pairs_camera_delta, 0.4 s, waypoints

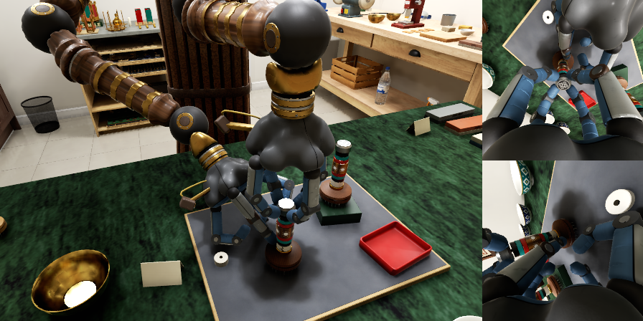R 58 150 613, 59 79 -13, 15 5 99, 15, tips 0 -1 179, 35 0 132, 0 34 132, -34 0 132. L 78 79 536, 3 83 55, -44 -48 76, 27, tips 0 24 177, 22 -1 176, 0 -22 176, -24 -1 177. Base. Camera 527, -3 -83 -55

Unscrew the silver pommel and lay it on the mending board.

R: position x=+0 y=+5 z=+2 rotation rx=+0.4 ry=-0.1 rz=+0.3 grip=+1 thumb thumb_x=+0 thumb_y=+1 thumb_z=-1 index index_x=+0 index_y=+0 index_z=+0 middle middle_x=+0 middle_y=+0 middle_z=+0 ring ring_x=+0 ring_y=+0 ring_z=+0 | L: position x=-1 y=+1 z=+0 rotation rx=-1.6 ry=-37.5 rz=-24.8 grip=-14 thumb thumb_x=+0 thumb_y=-11 thumb_z=-6 index index_x=-16 index_y=+1 index_z=-9 middle middle_x=-1 middle_y=+15 middle_z=-8 ring ring_x=+17 ring_y=+2 ring_z=-9 | base forward=+0 left=+0 turn_left=+0.0
